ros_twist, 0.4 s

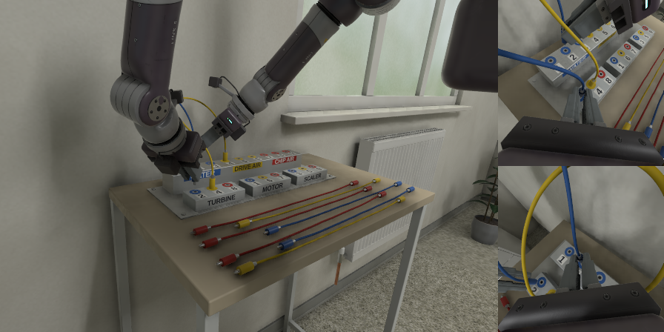R 636 142 101, 46 54 -71, 76 -65 0, 11. L 535 217 78, 40 -58 -70, -82 -57 1, 11. Base. Camera 10 507 284, 73 -62 -30, -63 -78 6

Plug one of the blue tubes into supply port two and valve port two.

right_twist: {linear: {x: -0.002, y: 0.000, z: -0.004}, angular: {x: 0.00, y: 0.00, z: 0.00}}
right_gripper: {position: 0.000}
left_twist: {linear: {x: -0.001, y: -0.001, z: -0.004}, angular: {x: 0.00, y: 0.00, z: 0.00}}
left_gripper: {position: 0.000}
cmd_vel: {linear: {x: 0.000, y: 0.000}, angular: {z: 0.000}}
